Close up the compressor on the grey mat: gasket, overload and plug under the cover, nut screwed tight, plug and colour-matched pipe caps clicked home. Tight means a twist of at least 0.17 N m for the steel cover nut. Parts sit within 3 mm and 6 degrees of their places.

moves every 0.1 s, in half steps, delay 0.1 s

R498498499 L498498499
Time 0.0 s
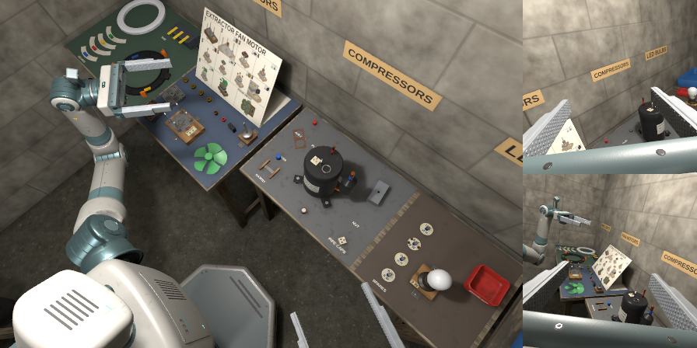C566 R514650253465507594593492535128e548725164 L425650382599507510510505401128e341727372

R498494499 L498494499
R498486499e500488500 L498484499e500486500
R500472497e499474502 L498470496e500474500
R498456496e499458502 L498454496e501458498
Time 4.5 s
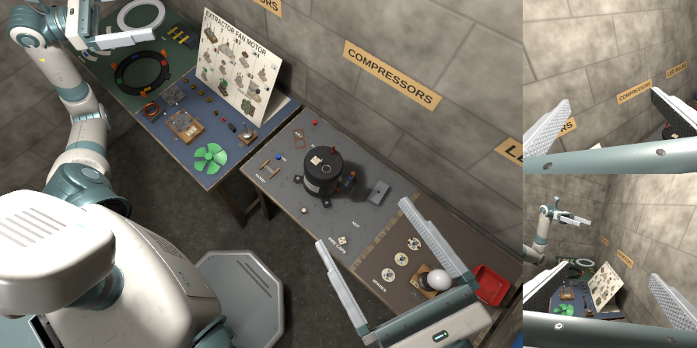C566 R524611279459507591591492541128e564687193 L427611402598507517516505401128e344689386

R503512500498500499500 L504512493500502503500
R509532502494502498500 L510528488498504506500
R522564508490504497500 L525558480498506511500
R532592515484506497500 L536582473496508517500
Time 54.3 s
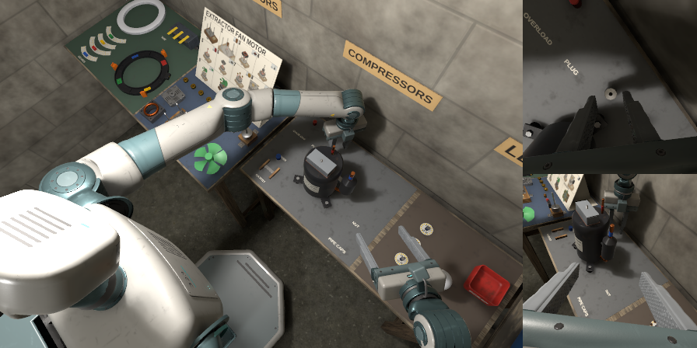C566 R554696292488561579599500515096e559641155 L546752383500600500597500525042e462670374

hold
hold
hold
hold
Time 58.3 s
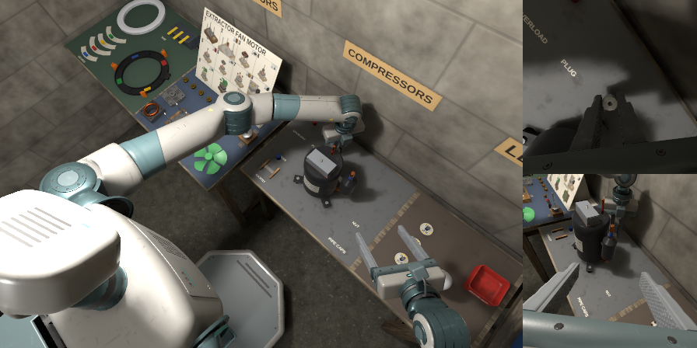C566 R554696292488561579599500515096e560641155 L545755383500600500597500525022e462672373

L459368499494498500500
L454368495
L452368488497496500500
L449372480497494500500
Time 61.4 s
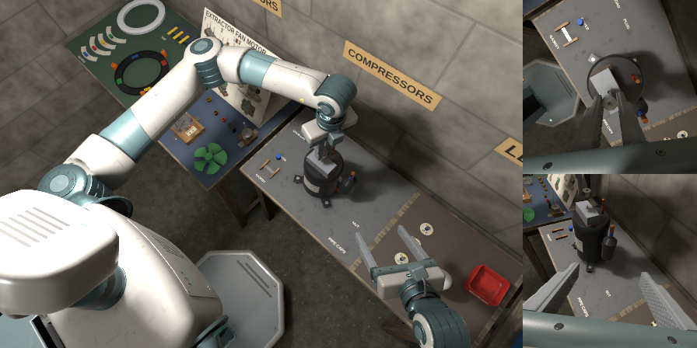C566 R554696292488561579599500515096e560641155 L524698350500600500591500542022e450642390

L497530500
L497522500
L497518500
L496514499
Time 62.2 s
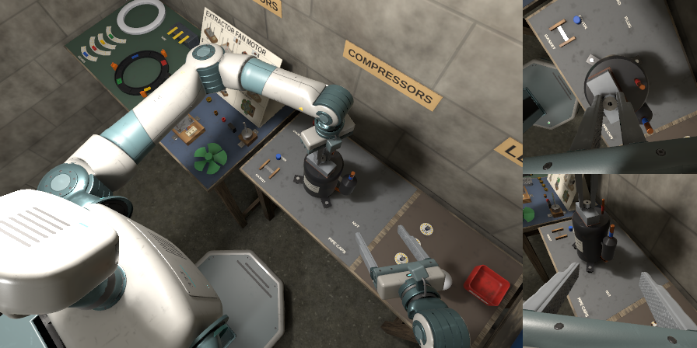C566 R554696292488561579599500515096e560641155 L524706350500600500591500541022e450647390

hold
L497502500500544500500
L497502500500586500500
L497502500500622500500
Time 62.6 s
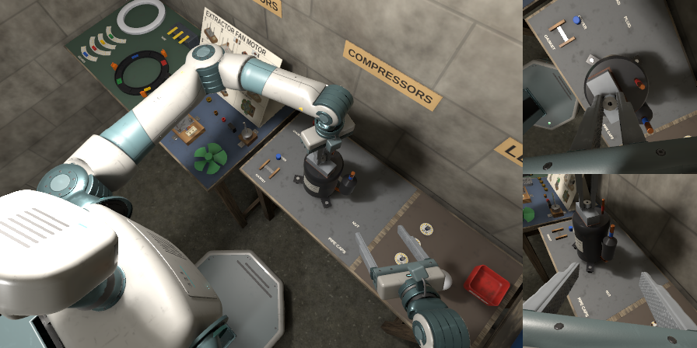C566 R554696292488561579599500515096e560641155 L524706350500600500593500538022e450647390

L497502500500634500500
L496502499500638500500
L496502499500638500500
L496502499500638500500
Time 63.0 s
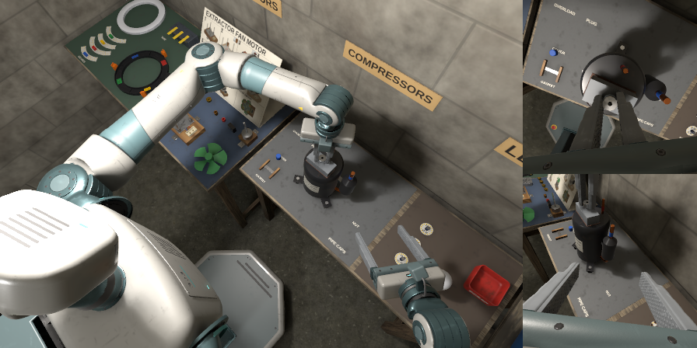C566 R554696292488561579599500515096e560641155 L524706350500600500595500468022e449645390

L496502499500638500500
L494502500500638500500
L494502500500638500500
L494502500502638501500
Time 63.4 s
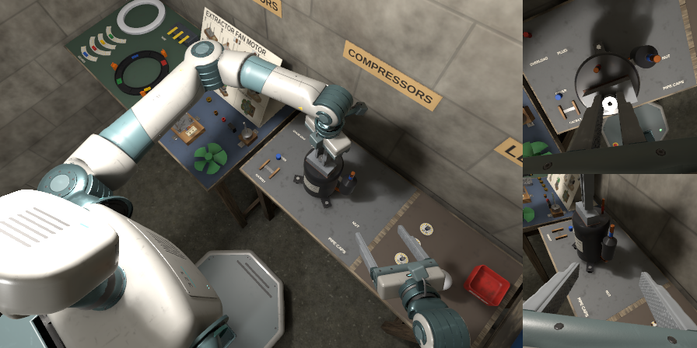C566 R554696292488561579599500515096e560641155 L525706350501600500544500410022e449644391

L494502500502638501500
L496502502502640501500
L496502502502640501500
L496502502502638501500
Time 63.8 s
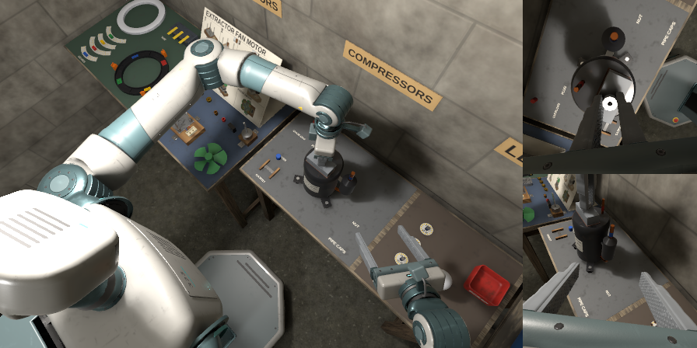C566 R554696292488561579599500515096e560641155 L525706350501600500468500405022e449643391

L495502503502638501500
L495502503502638501500
L495502503502638501500
L496502502502638501500
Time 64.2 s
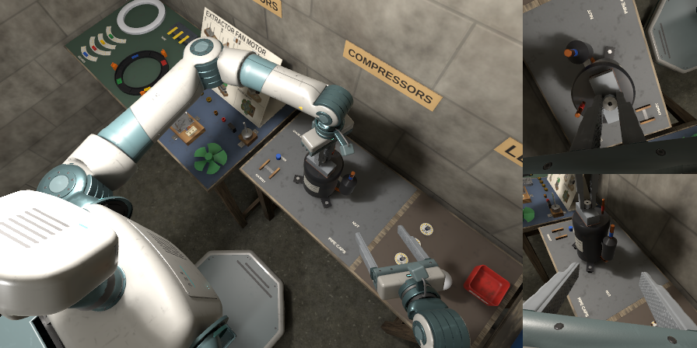C566 R554696292488561579599500515096e560641155 L524706350500600500410500456022e449642391

L497502503502638501500
L497500503500638500500
L497500503500638500500
L497500503500638500500
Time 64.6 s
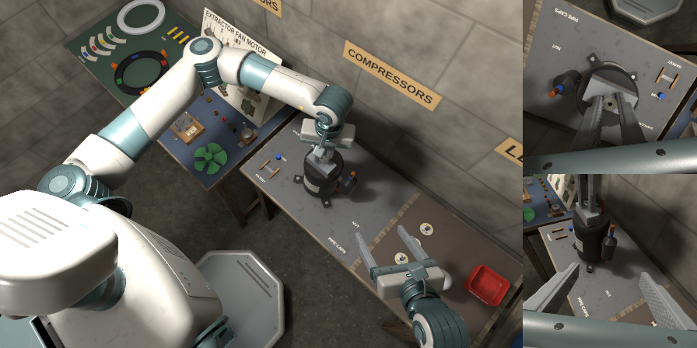C566 R554696292488561579599500515096e560641155 L524706350500600500405500532022e449641391

L497500503500638500500
L497500503500638500500
L497500503500638500500
L499500502501638498500
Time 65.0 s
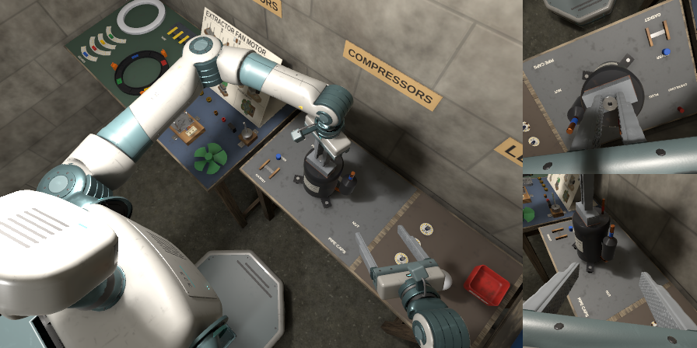C566 R554696292488561579599500515096e560641155 L524706350500600500456500590022e449641391

L499500502501632498500
L499500502501594498500
L499500502500552500500
hold
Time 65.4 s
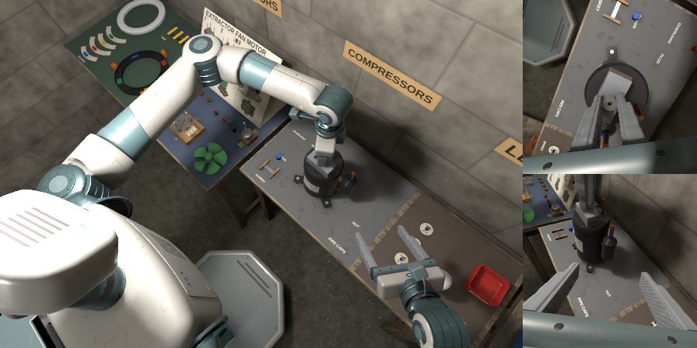C566 R554696292488561579599500515096e560641155 L524706350500600500527500596022e449640391

hold
hold
hold
L499500502501502498512
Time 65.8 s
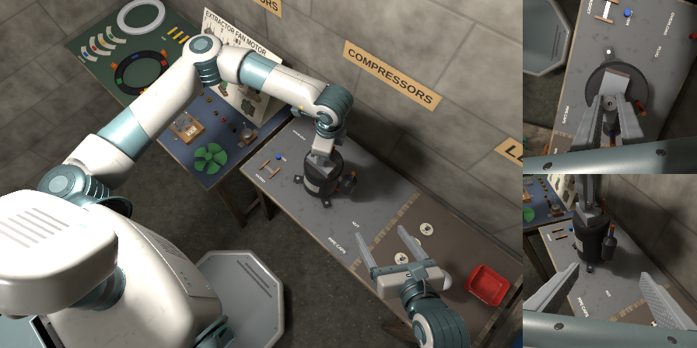C566 R554696292488561579599500515096e560641155 L524706350500600500534500594021e450640391

hold
hold
L496498499500500500500
L496498499500476500500
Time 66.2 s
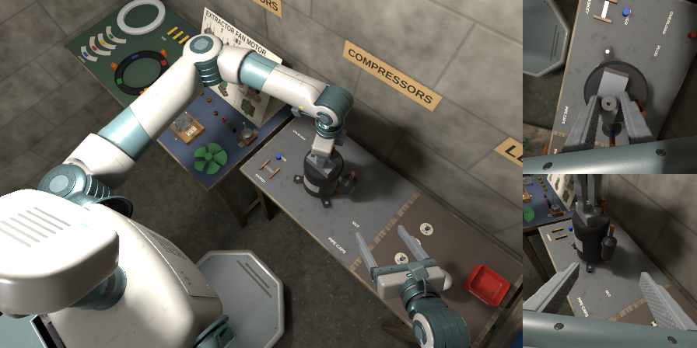C566 R554696292488561579599500515096e560641155 L524706350500600500535500594033e449640391

L496498499500434500500
L497498500500396500500
L497498500500374500500
L497498500500366500500
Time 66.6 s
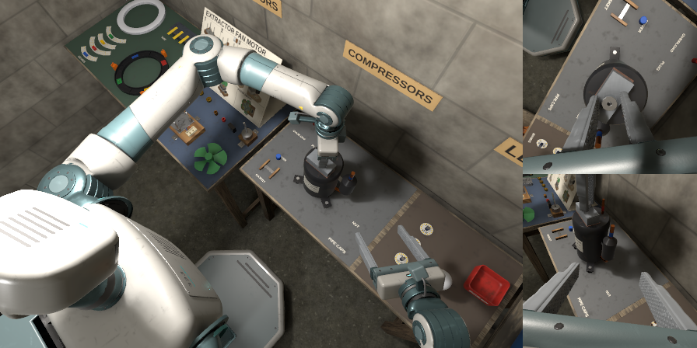C566 R554696292488561579599500515096e560641155 L524706350500600500489500599033e450641391

L497498500500364500500
L498498499501362498500
L498498499501362498500
L497498500501362498500
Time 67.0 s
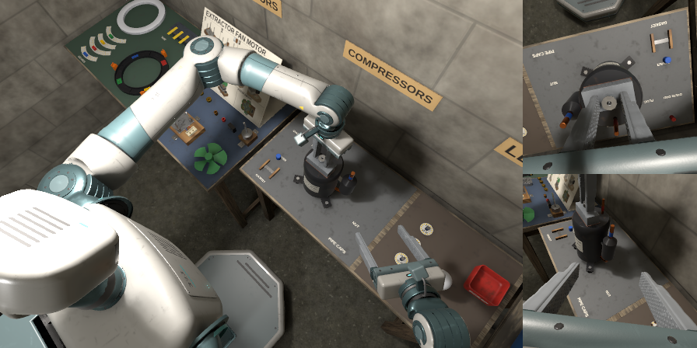C566 R554696292488561579599500515096e560641155 L524706350500600500428499570034e450641391

L497498500498364499500
L496498499498364499500
L496498499500364500500
L496498499500364500500
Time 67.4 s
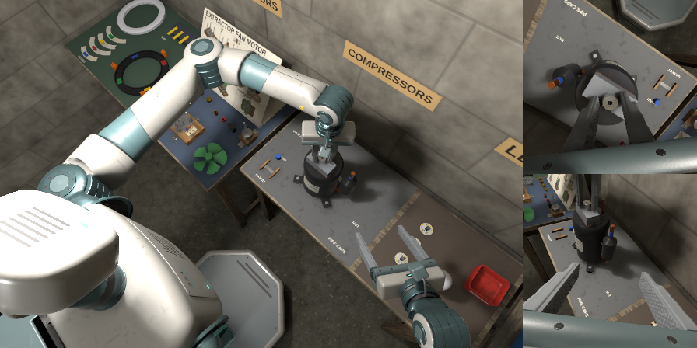C566 R554696292488561579599500515096e560641155 L524706350500600500400500498033e449642391

L497498500500362500500e505500497
L497498500501362498500
L497498500501362498500
L497498500501364498500
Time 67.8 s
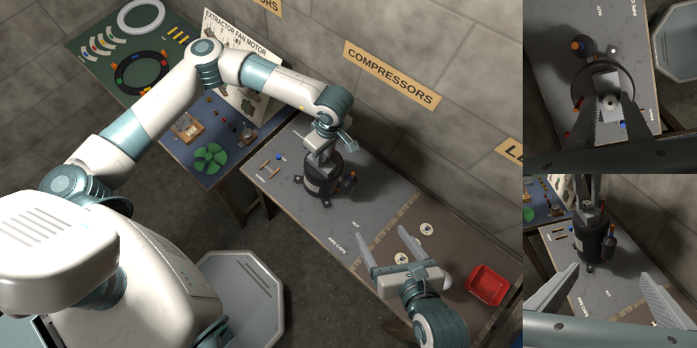C566 R554696292488561579599500515096e560641155 L524706350500600500431500428034e450643391

L497498500500364500500
L497498500500364500500
L496498499500364500500
L496498499501364498500
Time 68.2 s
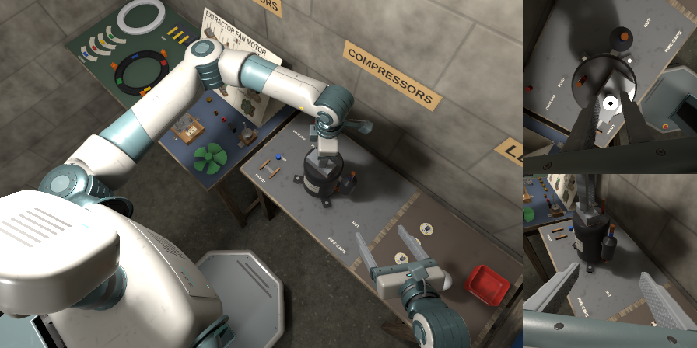C566 R554696292488561579599500515096e559641155 L524706350500600500502500400033e450643390

L496498499501362498500
L497498500501362498500
L497498500500362500500
L497498500500364500500
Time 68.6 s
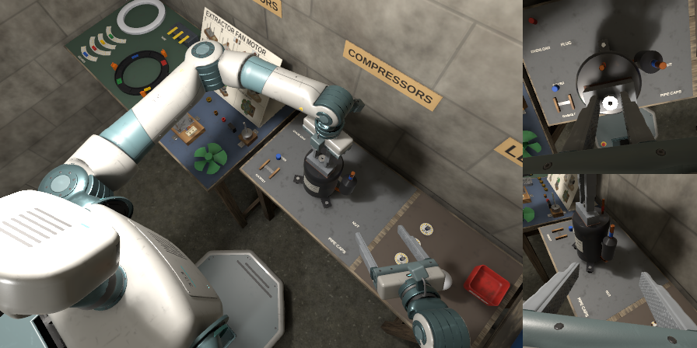C566 R554696292488561579599500515096e559641155 L524706350500600500578500438034e450645390

L497498500500364500500
L497498500501364498500
L497498500501364498500
L497498500500386500500
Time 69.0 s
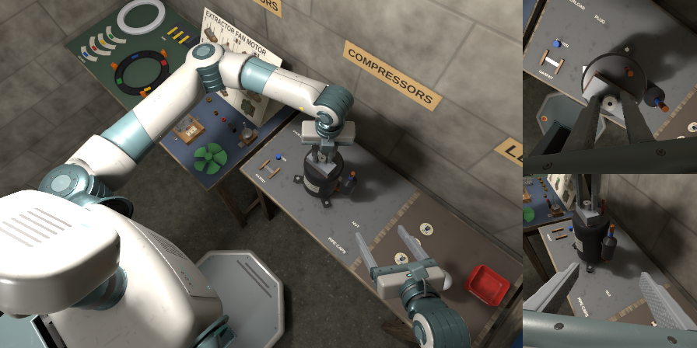C566 R554696292488561579599500515096e559641155 L524706350500600500600500502033e450646390

L497498500500428500500
hold
hold
hold
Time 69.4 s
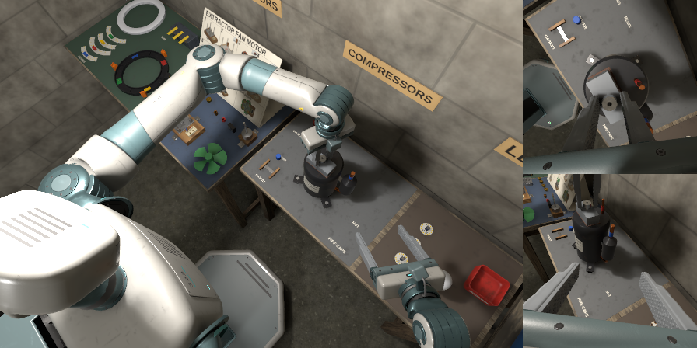C566 R554696292488561579599500515096e559641155 L524706350500600500591500541033e450647390

hold
L496498499500500500467
hold
hold
L497498500
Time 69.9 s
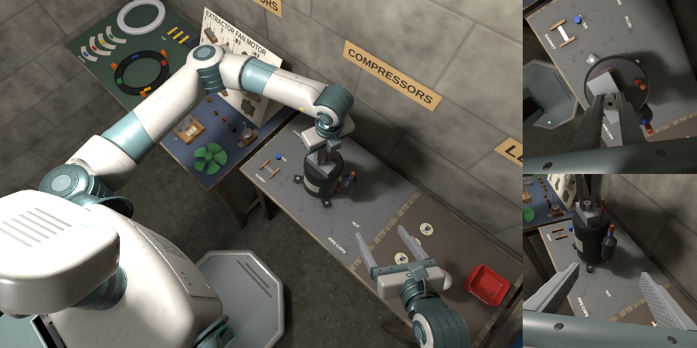C566 R554696292488561579599500515096e559641155 L524706350500600500591500542022e450647390

L497498500498508499500
L497498500498544499500
L497498500500586500500
L497498500500618500500
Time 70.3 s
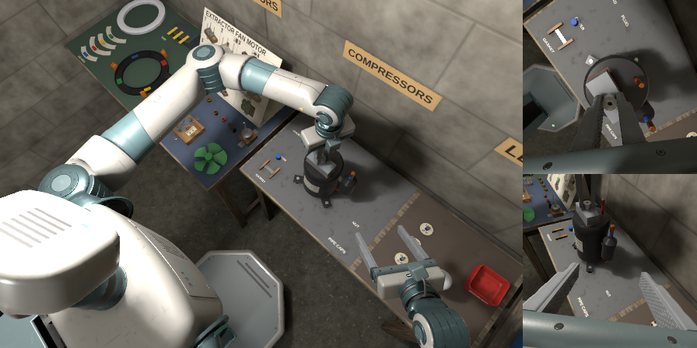C566 R554696292488561579599500515096e559641155 L524706350500600500595500530021e450647390

L497498500500632500500
L497498500500636500500
L497498500500636500500
L497498500500636500500
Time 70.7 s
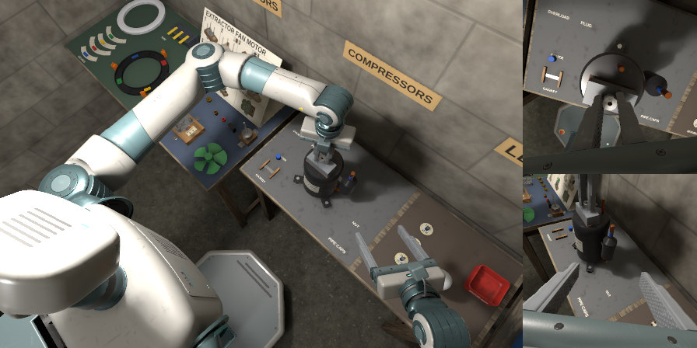C566 R554696292488561579599500515096e559641155 L524706350500600500591500458021e450646390

L497498500500636500500
L494498500500636500500
L494500500500638500500
L496500502500638500500
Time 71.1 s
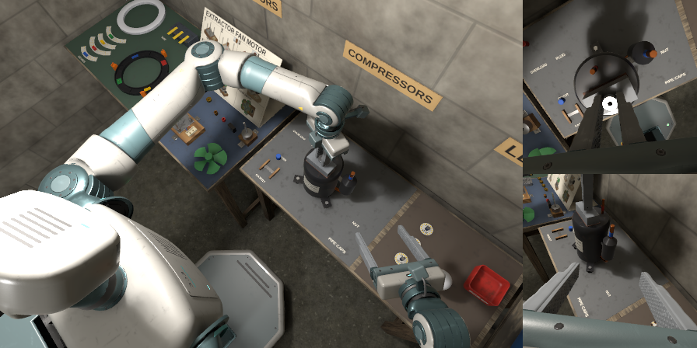C566 R554696292488561579599500515096e559641155 L525706350500600500535500406021e449645391

L496500502502638501500
L496500502502636501500
L496500502502636501500
L496500502500636500500
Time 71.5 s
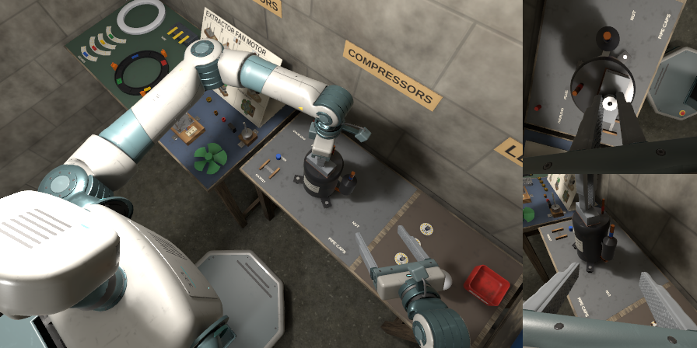C566 R554696292488561579599500515096e560641155 L525706350500600500458500409021e449644391

L496500502500638500500
L496500502500638500500
L496500502502638501500
L496500502500636500500
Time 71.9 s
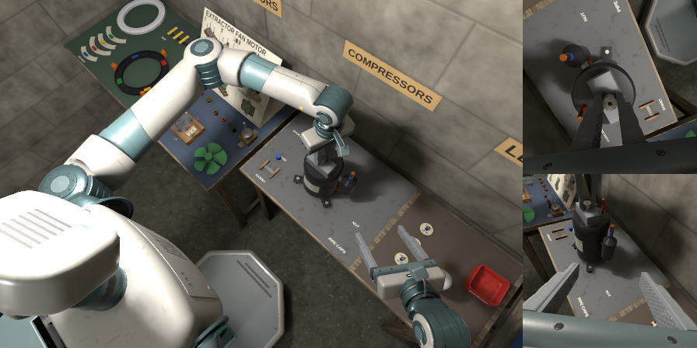C566 R554696292488561579599500515096e560641155 L524706350500600500403500475021e449643391

L496500502500636500500
L497500503500636500500
L497500503500636500500
L497500503500636500500
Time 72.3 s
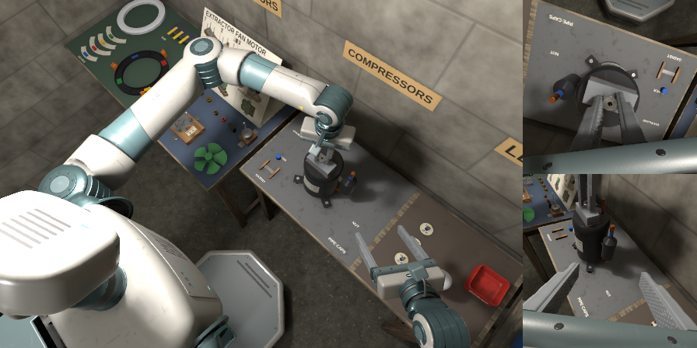C566 R554696292488561579599500515096e560641155 L524706350500600500409500542021e449642391

L497500503500638500500
L497500503500638500500
L497500503501638498500
L497500503501636498500
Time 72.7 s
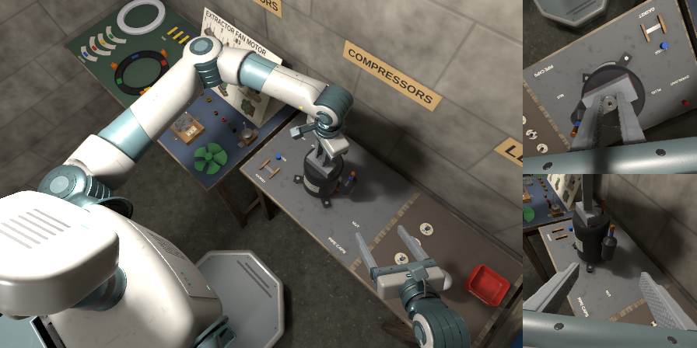C566 R554696292488561579599500515096e560641155 L524706350500600500475500597021e449641391

L499500502500630500500
L499500502500594500500
hold
hold
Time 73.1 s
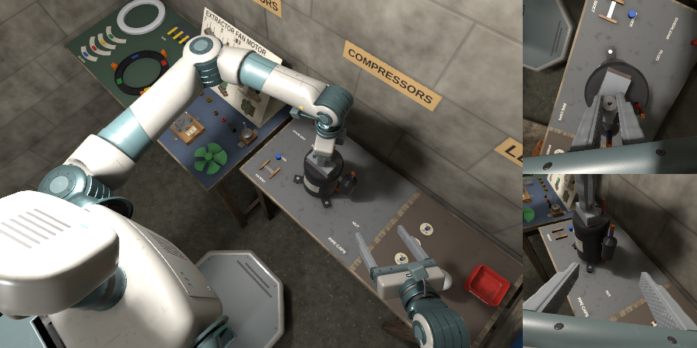C566 R554696292488561579599500515096e560641155 L524706350500600500531500595021e449641391

hold
hold
hold
L497500500500500500512
hold
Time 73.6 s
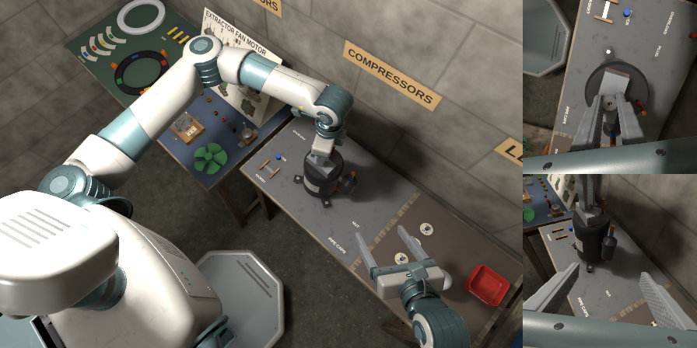C566 R554696292488561579599500515096e560641155 L524706350500600500535500594022e450641391

L497500500
hold
L496496499501476498500
L496496499501434498500
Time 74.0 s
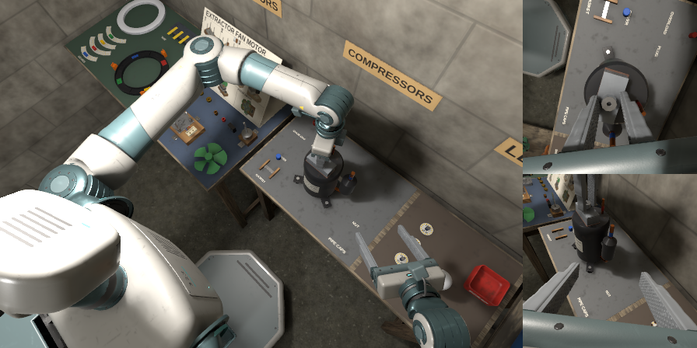C566 R554696292488561579599500515096e560641155 L524707350499600500535500594033e450641391

L497498500501394498500e500494500
L497498500500372500500
L497498500500366500500
L497498500500364500500
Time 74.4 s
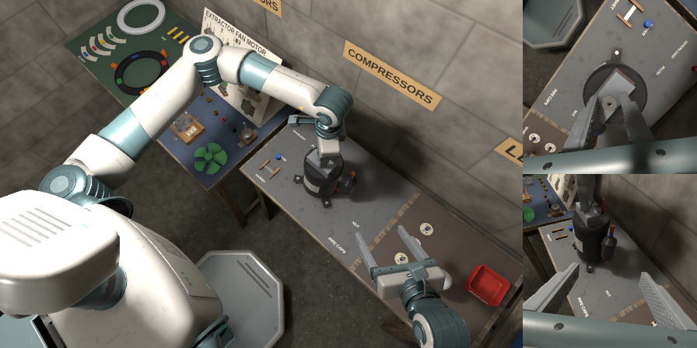C566 R554696292488561579599500515096e559641155 L524706350500600500479499598033e450640391

L497498500500364500500
L497498500500364500500
L497498500501364498500
L496498499501362498500
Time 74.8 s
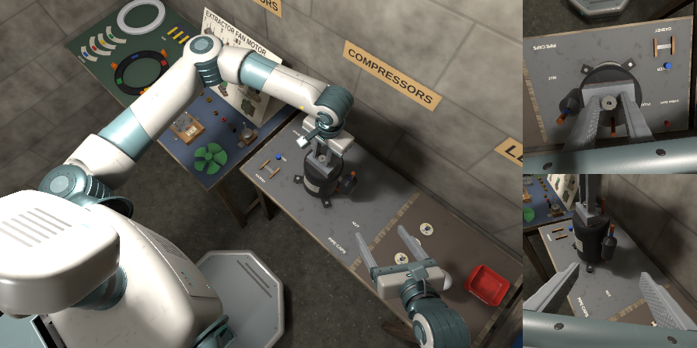C566 R554696292488561579599500515096e559641155 L524706350499600500422499562033e450641391

L497498497501362498500
L497498500498362499500
L497498500498364499500
L497498500498364499500
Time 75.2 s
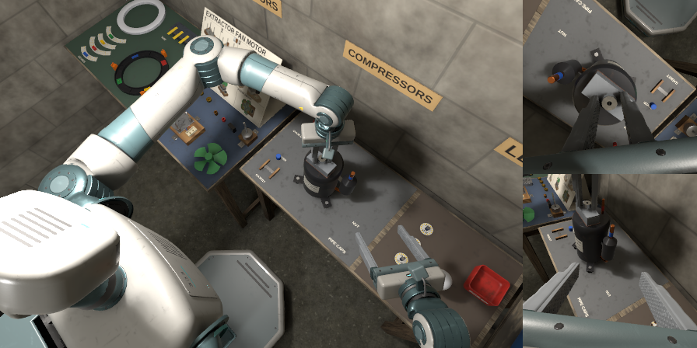C566 R554696292488561579599500515096e559641155 L524706350500600500402500479033e449642391

L497498500501364498500
L497498500501362498500
L497498500500362500500
L497498500500364500500
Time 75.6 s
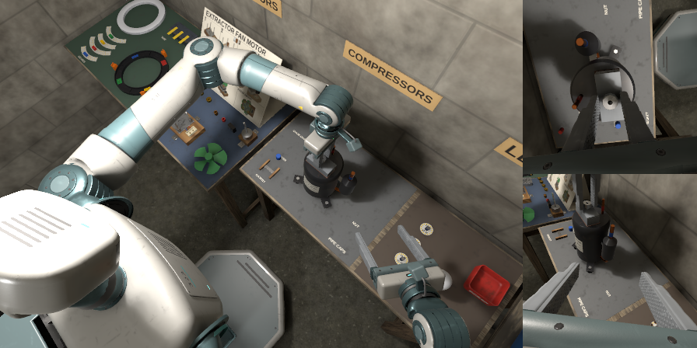C566 R554696292488561579599500515096e559641155 L524706350500600500438500422033e449642391

L497498500500364500500
L497498500500364500500
L496498499500362500500
L496498499500362500500
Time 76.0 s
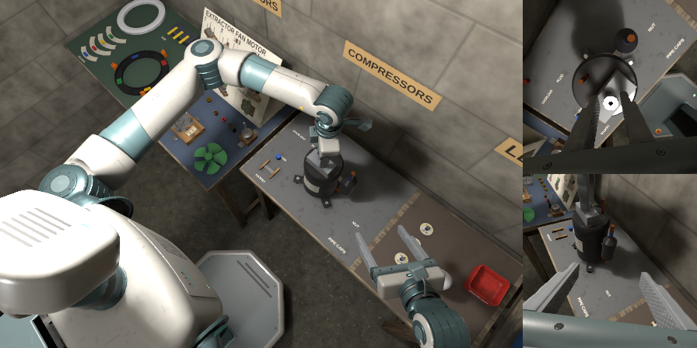C566 R554696292488561579599500515096e559641155 L524706350500600500511500401033e449643391

L496498499500364500500
L497498500501364498500
L497498500501364498500
L497498500500362500500
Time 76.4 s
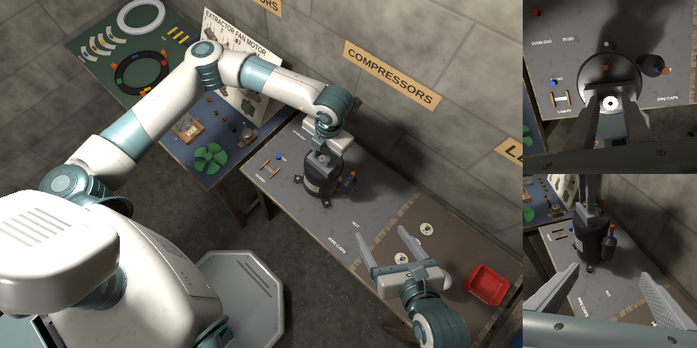C566 R554696292488561579599500515096e559641155 L524706350500600500584500446033e449645391

L497498500500362500500
L497498500500362500500
L497498500500388500500
L497498500500430500500
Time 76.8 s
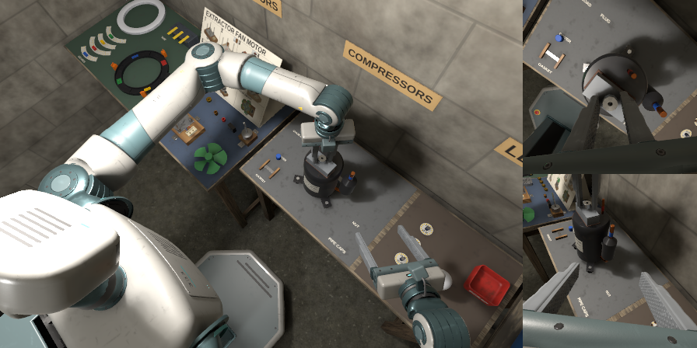C566 R554696292488561579599500515096e559641155 L524706350500600500599500512033e449646391

L497498500500468500500
hold
hold
hold
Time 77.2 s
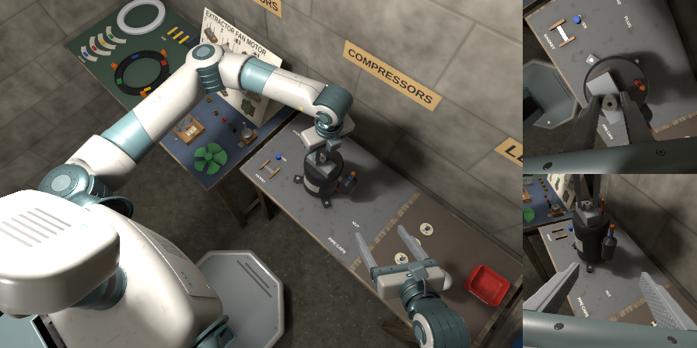C566 R554696292488561579599500515096e559641155 L524706350500600500591500542033e449647390

L496498499500500500467
hold
hold
hold
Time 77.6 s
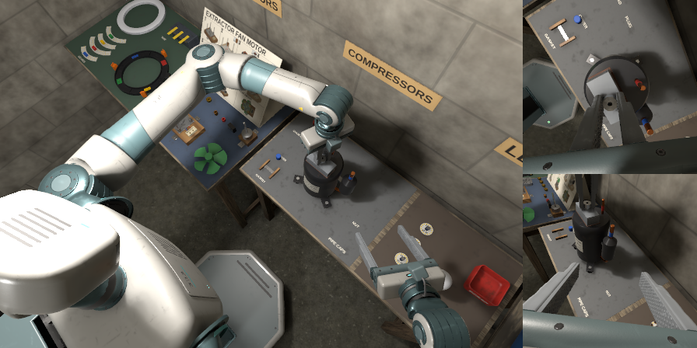C566 R554696292488561579599500515096e559641155 L524706350500600500591500542021e449647390

L498498499500508500500
L498498499500544500500
L498498499500586500500
L497498500500618500500
L497498500500632500500
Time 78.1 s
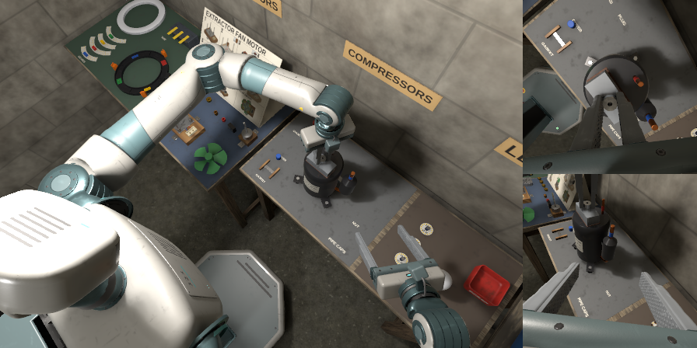C566 R554696292488561579599500515096e560641155 L524706350500600500599500515021e450646390

L496498499500636500500
L496500499500638500500
L496500499500638500500
L496500499500638500500
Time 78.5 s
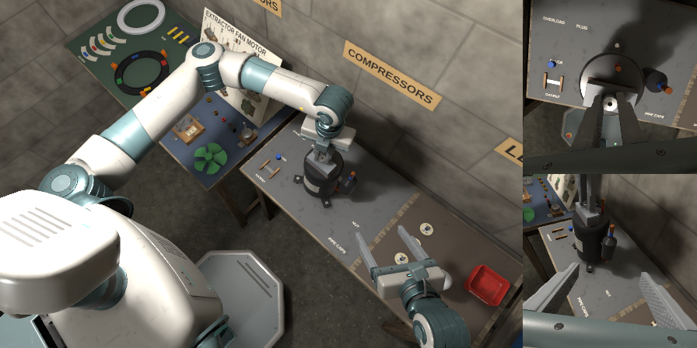C566 R554696292488561579599500514096e559641155 L525706350500600500586500449021e450645390

L496500499500636500500
L494500500499636502500
L494500500499636502500
L494500500499638502500
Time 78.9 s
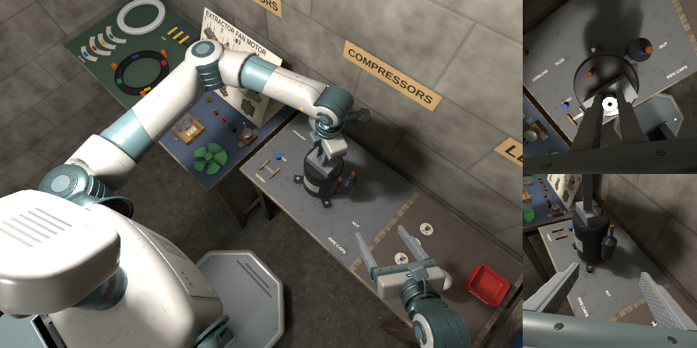C566 R554696292488561579599500515096e559641155 L525706350500600501525501403021e450644390

L494500500499638502500
L494500500499638502500
L495500503499636502500
L495500503500636500500
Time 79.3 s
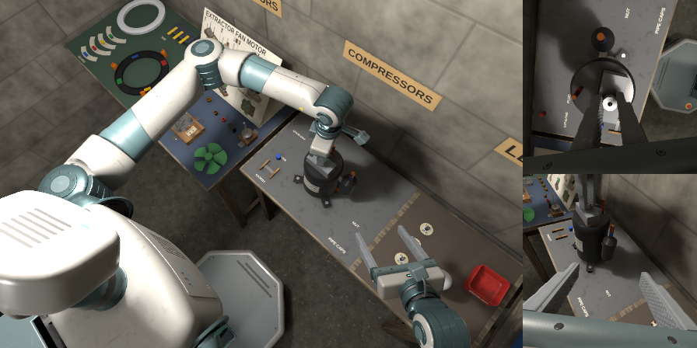C566 R554696292488561579599500515096e560641155 L525706350500600500449500414021e450643391

L495500503500636500500
L495500503500636500500
L495500503500636500500
L496500505502636501500
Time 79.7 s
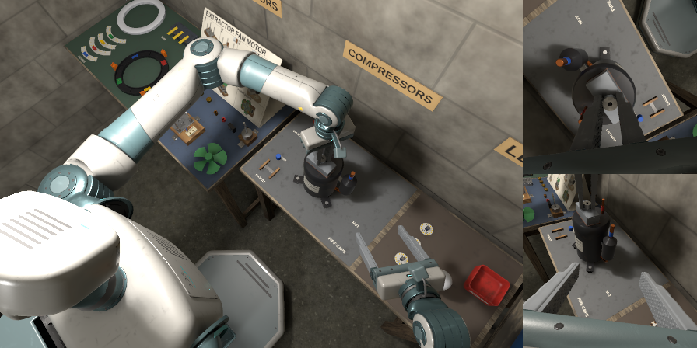C566 R554696292488561579599500515096e560641155 L524706350500600500403500475021e449642391

L496500505502638501500
L497500503502638501500
L497500503502636501500
L497500503502636501500
